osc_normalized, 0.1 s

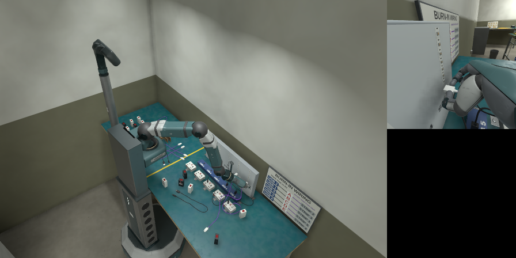R 485 -515 116, 69 -9 -72, -9 -100 5, 7, tips 17 31 107, 18 61 111, 6 45 63. Base. Camera -593 -1147 1617, 51 56 -65, 74 -67 1

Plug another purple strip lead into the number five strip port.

[0.000, 0.000, 0.000, 0.000, 0.000, 0.000, 0.52, -0.004, -0.024, -0.003, -0.004, 0.022, -0.009, 0.000, -0.006, 0.022, 0.000, 0.000, 0.000]
